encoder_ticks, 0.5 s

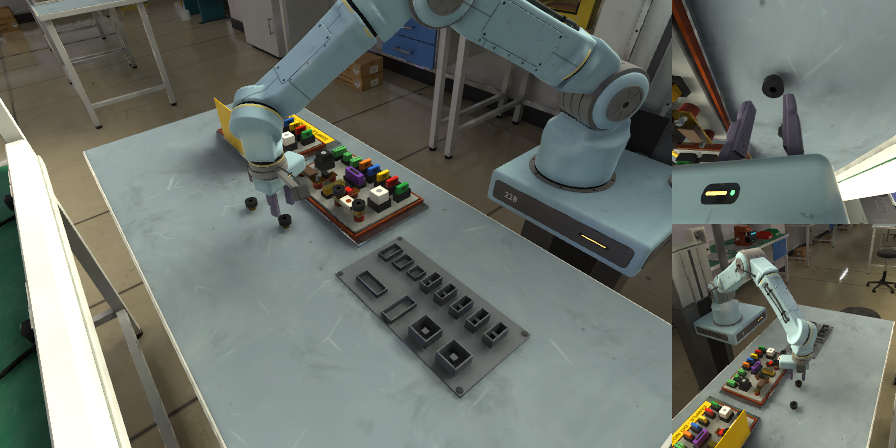R joints 23 54 -3 73 -14 62 27, 633 -263 54, -1 0 -100, 94 34 -1, 33. Torso joints 491. Base. Camera 871 320 533, -41 -64 -65, -81 58 -6
2309,2661,2013,2881,1888,2758,2356,33,491,0,0,2048

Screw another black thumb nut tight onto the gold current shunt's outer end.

2307,2680,2015,2890,1904,2715,2372,33,491,0,0,2048
